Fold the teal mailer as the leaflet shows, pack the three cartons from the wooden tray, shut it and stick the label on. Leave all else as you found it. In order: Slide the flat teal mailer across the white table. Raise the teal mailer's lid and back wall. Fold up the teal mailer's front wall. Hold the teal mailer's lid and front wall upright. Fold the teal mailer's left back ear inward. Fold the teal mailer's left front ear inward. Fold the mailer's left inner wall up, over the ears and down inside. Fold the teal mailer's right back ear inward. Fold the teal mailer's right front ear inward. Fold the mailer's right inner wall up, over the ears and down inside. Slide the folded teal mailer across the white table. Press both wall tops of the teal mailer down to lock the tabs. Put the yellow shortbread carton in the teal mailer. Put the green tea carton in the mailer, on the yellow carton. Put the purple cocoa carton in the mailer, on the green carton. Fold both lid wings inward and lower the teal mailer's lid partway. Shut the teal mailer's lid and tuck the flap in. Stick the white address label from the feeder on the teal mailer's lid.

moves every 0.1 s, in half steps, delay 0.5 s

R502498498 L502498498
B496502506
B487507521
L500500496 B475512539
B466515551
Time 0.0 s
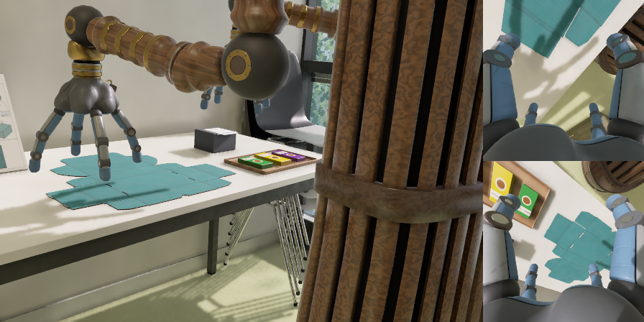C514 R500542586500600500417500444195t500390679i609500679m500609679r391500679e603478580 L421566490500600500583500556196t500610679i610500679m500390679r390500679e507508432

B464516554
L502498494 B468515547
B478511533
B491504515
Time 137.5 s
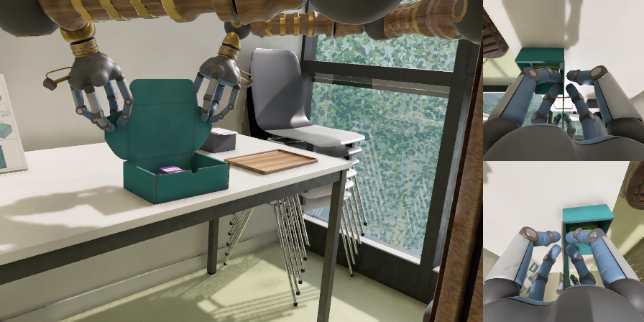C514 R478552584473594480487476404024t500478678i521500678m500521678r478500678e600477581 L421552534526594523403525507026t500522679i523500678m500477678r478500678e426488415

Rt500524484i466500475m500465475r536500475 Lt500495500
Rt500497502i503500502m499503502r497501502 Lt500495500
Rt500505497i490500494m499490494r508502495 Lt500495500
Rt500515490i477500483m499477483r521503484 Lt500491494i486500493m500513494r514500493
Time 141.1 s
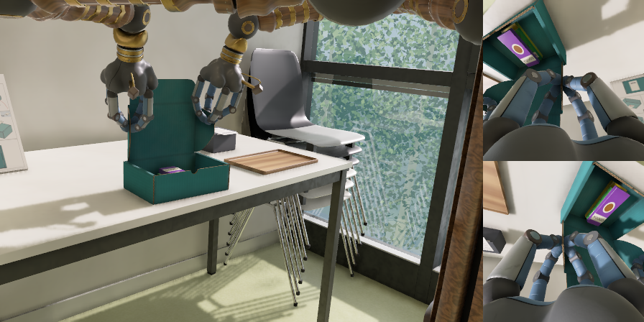C514 R479553572470594517407475472004t500488674i511500673m501511674r490499673e599458579 L433553531487594532459524412000t500507675i514499674m502487673r489499672e423482406

R501512478509530512500 L520506497512468507500e507512522
R509520476515520517500 L521512489517476511500e502514506
R517526475523508521500 L523516483523486517500i481516487m487518488
R521530475527502521500t501516489 L523522477527492521500
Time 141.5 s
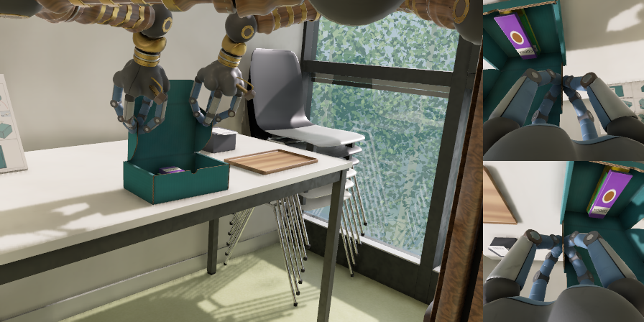C514 R479553568471591529404471495004t500488674i511500673m501511674r490499673e594457578 L437554531475592531483528405001t500507676i514499674m502487674r489499672e424483409

R519534477527500521500t501516489e488546503 L521526475529498523500
R519536479527498523500t501516489r524507482e488548503 L519528475527502525500
R519538481527498521500t501516489 L517530477527504525500
R517538485527498521500t501516489r524508482 L517530479527504525500t501477482i482516487m486517488
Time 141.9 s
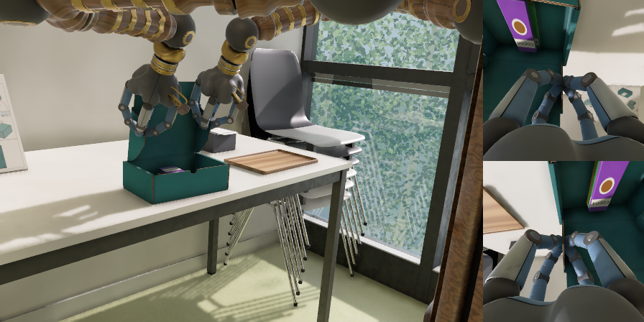C514 R480556564467584543409459509003t500488674i511500673m501511674r490499673e591460578 L441556530461585536500539408001t500507676i514499674m502487674r489499672e424487410

R515536487527496519500t501516490 L515530481523502525500e508548492
R510526492517498511500t501516490i472498479 L509516490515502515500e506524500
R504512498506500504500t502516490 L506504496506500506500
Rt502515489
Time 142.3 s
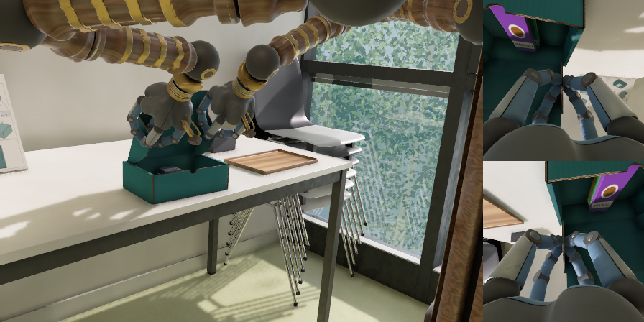C514 R484561560453567558418443498003t500488674i511500673m501511674r490499673e589470578 L445562525447568551492556418001t500507676i514499674m502487674r489499672e424497404

R500504500t502515489
Rt501512492i478499484m497478484r518503487 Li483516488m485516488
Rt500504497i492499495m499492495r507502496
Rt500499500i501500500m500501500r499500500
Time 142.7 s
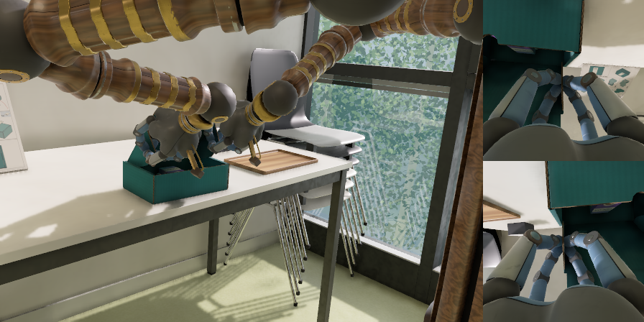C514 R486566558444552565425435488003t500488674i511501673m501511674r490499673e587479578 L447567523440552561481565426001t500507676i515499674m502487674r489499672e425503403

Rt500499500i501500500
Rt500498500i501500500m500501500r499500500
Rt500498500i502499500m500501500r498500500
Rt500494501i506499501m500506500r493500501
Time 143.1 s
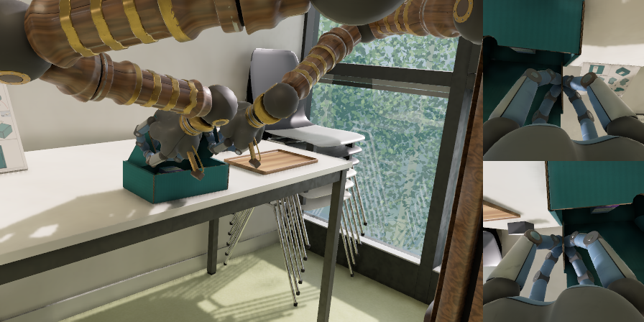C514 R486566558444551565425435488004t500488674i511501674m501512674r489499674e587479578 L448567523439551561481565426001t500507676i515499674m502487674r489499672e425504403

Rt500483503i515499503m499517502r482501503
Rt500480503i516500503m499518503r483501504
Rt500483502i513500503m499512503
Rt500496501m500506502r494500502 Lt500476482i484516489m485516489
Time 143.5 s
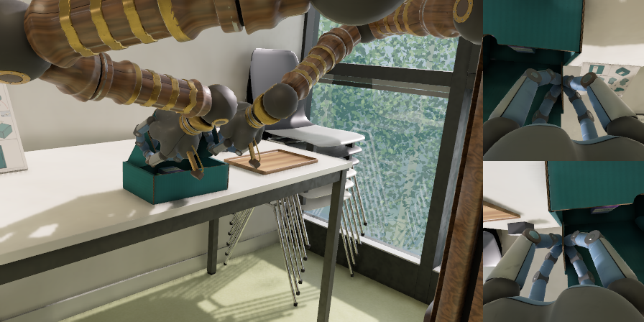C514 R486566558445552565425435488010t500485675i514501674m501515675r487499674e587479578 L447566523439551561482565426001t500507676i514499674m501487674r489499672e425503403

Rt500502501i504500501m499504502
Ri502500501
Rt500502500m499503501
R504494496
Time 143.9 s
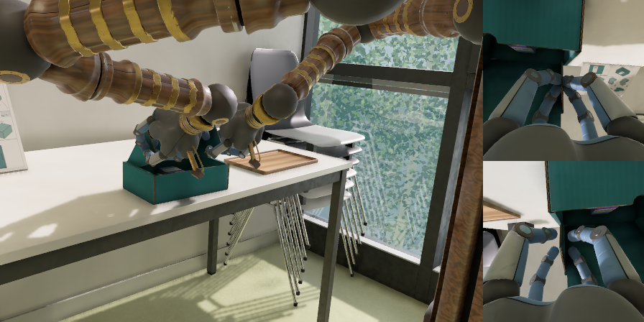C514 R486566558445552565425435488047t500464678i529500677m500531677r470500678e587479578 L447566523439552561482565426001t500507675i514499674m501487674r489499672e425503403

R515482481
R528466467i501500500m500502500r499500500e502484502
R536454456m500501500e500478500 Le500502500
R540446450m500499500e500478500
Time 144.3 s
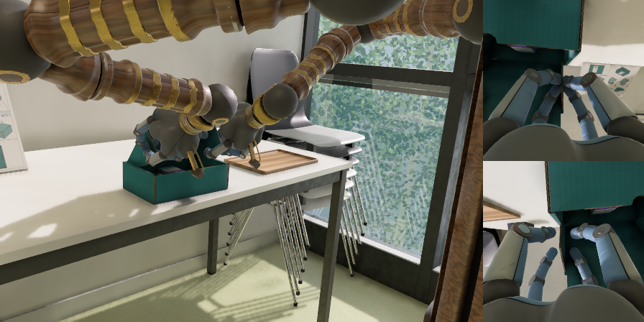C514 R486566558445552565425435488047t500466679i533500679m500533679r467500678e587479578 L447566523439552561482565426001t500507675i514499674m501486674r489499672e425503403

R545440444e496476498
R547434442500500500500e498476498
R536438450496496498500e510472500
R520444465490492496500e530462503 Lt500476481i485517489
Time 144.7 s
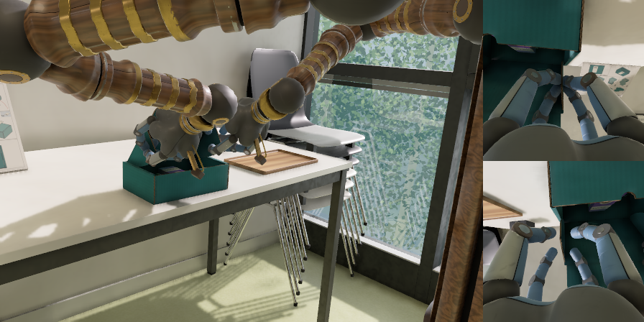C514 R491560552445552565425435488049t500466679i534500679m500535679r467500678e587476578 L447566523439551561482565426001t500507675i514499674m501486674r489499672e425503403

R497454486484484497500e562448507
R480464503478478495500e586440506
R473464511476474495500e598442501
R473464511476472497500e600448497
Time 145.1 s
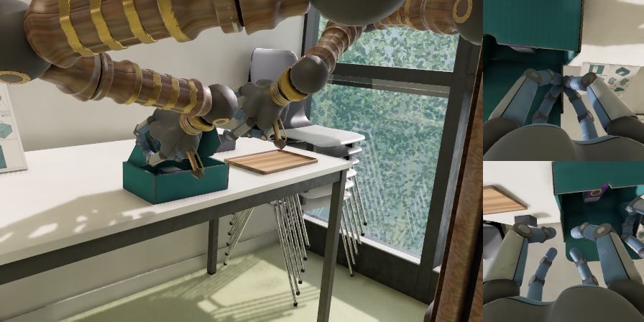C514 R501547540444553563425435488048t500466679i534500679m500534679r467500678e589470578 L447566523439551561482565426001t500507675i514499674m501487674r489499672e425504403

R471466511474472499500e596456495
R466466508476472501500e576464492
R454478494482478503500e520484495
R443494481488486503500e472504501 Li486517490m486516489
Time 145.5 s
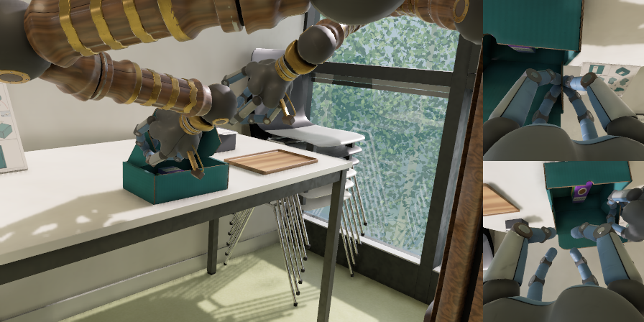C514 R497539539439564546424437486048t500467679i534500679m500534679r467500678e604458580 L447566523439551561482565426001t500507675i514499674m501487674r489499672e425503403

R459500484494492502500e472510503
R486500493e492508502
Re500504500
hold
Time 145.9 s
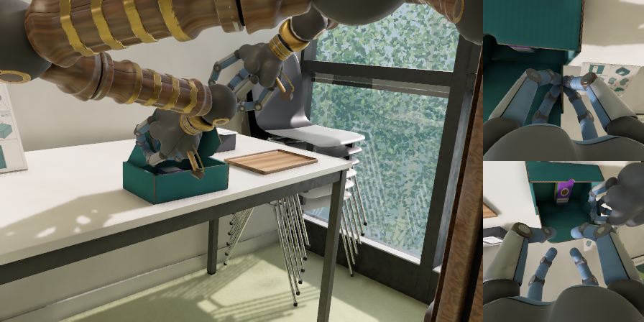C514 R489533539433570524426435483048t500467679i534500679m500534679r467500678e617450579 L448566523439551561482565426001t500507675i515499674m501487674r489499672e425503403

hold
R488500509498500498500t500503500i497500500m500496500r502500500 Lt499476481i487516491m486515489r523501483
R475504519496498496500t500505500i495500500m500494500r504500500 Lt499477483i488516493m487514491r521501485
R471514517i495500500 Lt499478483i489515493m487513491r520501486
